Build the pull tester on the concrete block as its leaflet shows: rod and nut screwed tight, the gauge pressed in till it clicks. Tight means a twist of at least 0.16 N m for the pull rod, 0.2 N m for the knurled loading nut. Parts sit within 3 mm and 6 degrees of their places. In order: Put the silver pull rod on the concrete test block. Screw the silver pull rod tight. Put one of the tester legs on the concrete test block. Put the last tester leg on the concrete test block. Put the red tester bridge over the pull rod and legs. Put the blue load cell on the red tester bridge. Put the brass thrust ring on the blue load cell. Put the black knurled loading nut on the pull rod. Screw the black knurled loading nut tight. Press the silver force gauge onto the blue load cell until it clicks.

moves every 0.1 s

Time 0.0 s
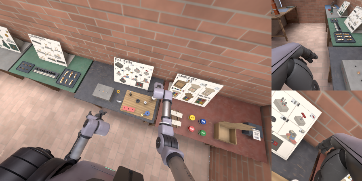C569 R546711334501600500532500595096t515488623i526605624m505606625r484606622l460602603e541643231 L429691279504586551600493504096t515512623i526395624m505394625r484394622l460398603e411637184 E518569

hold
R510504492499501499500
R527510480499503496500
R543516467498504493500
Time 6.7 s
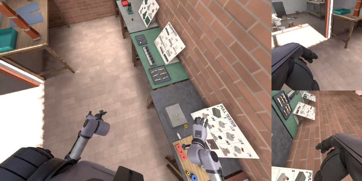C569 R610681253570567523493475596096t515488623i526605624m505606625r484606622l460602603e588621144 L427688278504586551600493504096t515512623i526395624m505394625r484394622l460398603e410635184 E518569

R491476529523486503500
R485477528521482505500
R479480524517479507500
R474484519512476508500
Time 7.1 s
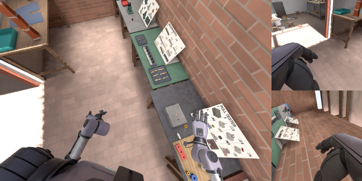C569 R604672266556560557475447581096t515488623i526605624m505606625r484606622l460602603e588620143 L427688278504586551600493504096t515512623i526395624m505394625r484394622l460398603e410635184 E518569

R470491513507475509500
R468499505500474510500
R471507498493476510500e499501500
R475512492487479509500e499501500
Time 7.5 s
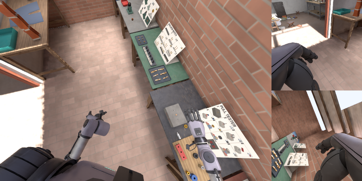C569 R589672269520567572454442567096t515488623i526605624m505606625r484606622l460602603e588620143 L427688278504586551600493504096t515512623i526395624m505394625r484394622l460398603e410635184 E518569

R480518487482483508500
R487520482479487506500
R496522478476492505500
R502521477476496503500
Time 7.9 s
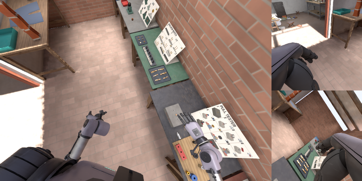C569 R584681260503587550447459574096t515488623i526605624m505606625r484606622l460602603e588621143 L427688278504586551600493504096t515512623i526395624m505394625r484394622l460398603e410635184 E518569

R507519478478500501500
R510516480480503499500
R511513481482504498500
R510509486486504498500
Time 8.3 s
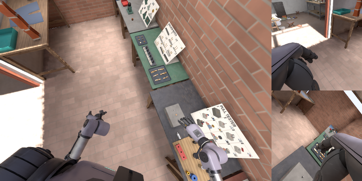C569 R588688251506597525449482584096t515488623i526605624m505606625r484606622l460602603e588621143 L427688278504586551600493504096t515512623i526395624m505394625r484394622l460398603e410635184 E518569

R508505489490504498500
R506503493494503498500
hold
hold
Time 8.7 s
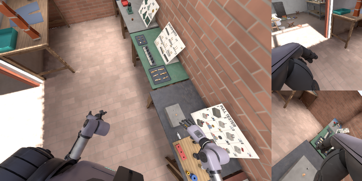C569 R590689248508598517452489587096t515488623i526605624m505606625r484606622l460602603e588620143 L427688278504586551600493504096t515512623i526395624m505394625r484394622l460398603e410635184 E518569

hold
R500501500 L500501500
R500505500e500506500 L500505500e500505500
R500512500e500513500 L500512500e500513500
R499519500e500520500 L500519500e500520500
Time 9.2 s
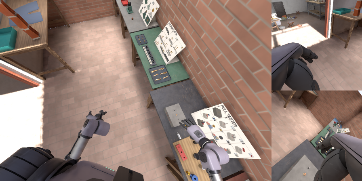C569 R590689248508598517451489587096t515488623i526605624m505606625r484606622l460602603e589620143 L427688277504586551600493505096t515512623i526395624m505394625r484394622l460398603e410635182 E518569

R500524500e497525501 L500524500e501522500
R500528500e495527501 L500527500e501523500
R500526500e496526501 L500526500e501522500
R500521500e500522500 L500522500e500521500
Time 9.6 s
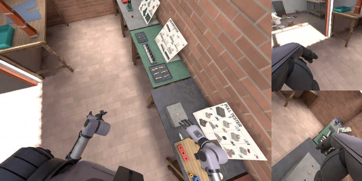C568 R591693250509598517454489588096t515488623i526605624m505606625r484606622l460602603e584623145 L428692284505586551600493502096t515512623i526395624m505394625r484394622l460398603e409636190 E518569

R500521500e500522500 L500522500e500521500
R500521500e500521500 L500520500e500521500
R500521500e501521500 L500520500e499521500
R500520500e501521500 L500520500e500521500
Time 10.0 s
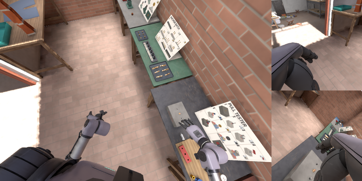C569 R590693248508598517451489587096t515488623i526605624m505606625r484606622l460602603e587623143 L427692277504586552600493505096t515512623i526395624m505394625r484394622l460398603e410636183 E518569

R500520500e500521500 L500522500e500521500
R500520500e501521500 L500520500e500521500
R500515500e506517499 L500515500e498521500
R500508500e506510499 L500508500e498514500
